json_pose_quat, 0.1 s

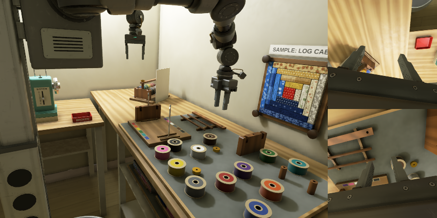R 633 -183 958, 0 0 -100, -7 -100 0, 40. L 451 320 1125, 0 0 -100, -92 39 0, 76. Base. Camera -32 -771 1206, 51 80 -31, 85 -52 4
{"right": {"position": [0.633, -0.183, 0.958], "rotation": [0.000, 0.999, -0.035, 0.000], "gripper": 0.040}, "left": {"position": [0.451, 0.320, 1.125], "rotation": [0.002, 0.551, -0.835, 0.001], "gripper": 0.076}, "base": [0.000, 0.000, 0.000]}

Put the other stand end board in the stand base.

{"right": {"position": [0.643, -0.240, 0.952], "rotation": [0.001, 0.999, -0.035, 0.002]}, "left": {"position": [0.450, 0.320, 1.125]}}
